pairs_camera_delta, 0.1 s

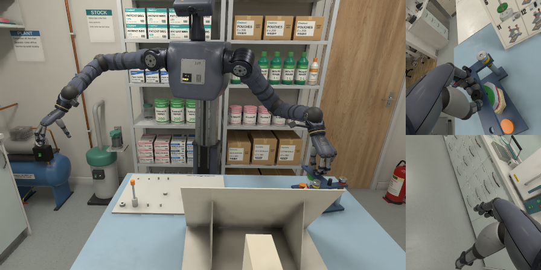R -679 18 1108, -1 93 36, -70 25 -67, 96, tips 15 -12 123, 21 106 124, 4 106 125, -13 107 122, -28 104 102. L 456 140 965, -1 92 38, -19 -38 91, 17, tips 16 -31 124, 24 -64 125, 6 -62 125, -10 -42 57, -21 -40 52. Base. Camera 615, 1 -93 -37

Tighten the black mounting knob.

R: position x=-1 y=+1 z=+0 thumb thumb_x=+0 thumb_y=+0 thumb_z=+0 | L: position x=+0 y=-3 z=-2 rotation rx=-1.1 ry=+25.4 rz=+10.6 grip=-15 thumb thumb_x=+1 thumb_y=-20 thumb_z=-7 index index_x=-1 index_y=+10 index_z=-3 middle middle_x=+0 middle_y=+8 middle_z=-3 ring ring_x=-1 ring_y=-1 ring_z=-1 little little_x=+0 little_y=+0 little_z=+0 | base forward=+0 left=+0 turn_left=+0.0
